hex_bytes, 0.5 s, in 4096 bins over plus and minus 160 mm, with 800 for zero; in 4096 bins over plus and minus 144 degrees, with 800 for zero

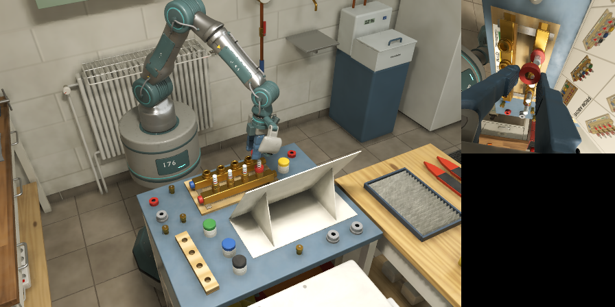R 45 943 1162, -14 99 -6, 35 0 -94, 34. Base. Camera 1973, -3 63 78, 100 5 0

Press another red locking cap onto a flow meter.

5ED8829068087F8829BB9800800800
